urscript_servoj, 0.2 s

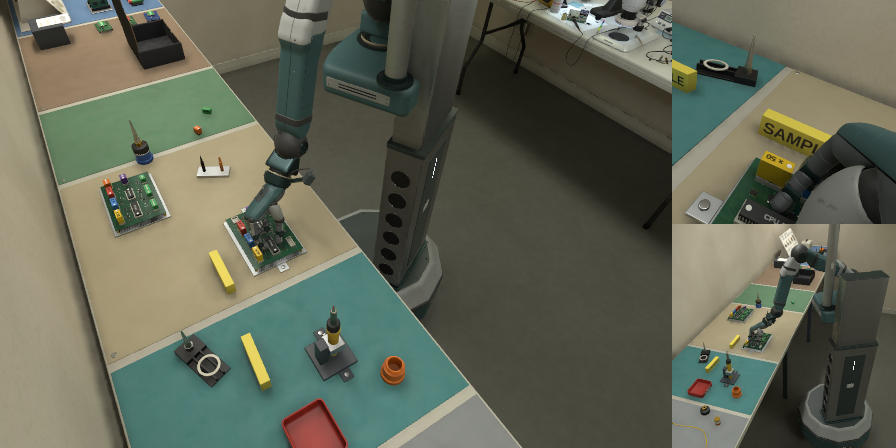R joints -89 56 109 -28 36, 39 578 33, -35 20 -91, 49 87 0, 10, tips 16 29 125, 15 65 125, 7 44 67. Torso joints 756. Base. Camera -426 1075 849, 33 -57 -75, -86 -51 1
servoj([-1.5510, 0.9736, 1.9020, -0.4875, 0.6361])
rq_move(227)
set_thumb([0.016, 0.029, 0.125])
set_index([0.015, 0.065, 0.125])
set_middle([0.007, 0.044, 0.067])
set_torso([0.756])
set_base([0.000, 0.000, 0.0000])

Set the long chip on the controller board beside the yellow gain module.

servoj([-1.5500, 0.9570, 1.9130, -0.4825, 0.6354])
rq_move(226)
set_index([0.016, 0.064, 0.125])
set_middle([0.007, 0.044, 0.068])
set_base([0.000, 0.000, -0.0002])
